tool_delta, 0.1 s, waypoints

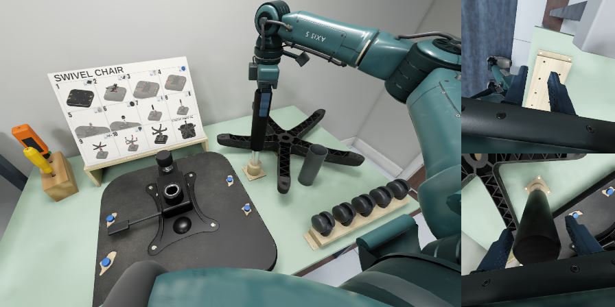R 92 286 507, 0 100 0, -2 0 -100, 75. L -501 429 -107, 0 100 0, -38 0 92, 30. Base. Head -22 44. Camera 590, 0 69 72, 100 0 0

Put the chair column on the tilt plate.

R500500499500500500455 L500500500500500501500 B500500500 E501500
